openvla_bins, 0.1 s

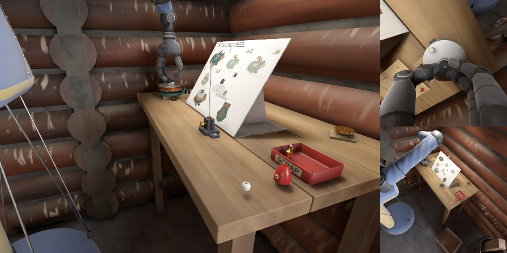R -99 -243 1025, 0 93 36, -94 -12 33, 17, tips 0 -20 175, 15 20 177, -15 18 177. Base. Camera 1083, 0 -93 -36

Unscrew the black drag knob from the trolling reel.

127 128 128 128 92 114 3 128 128 128 128 128 128 128 128 128 128 128 128
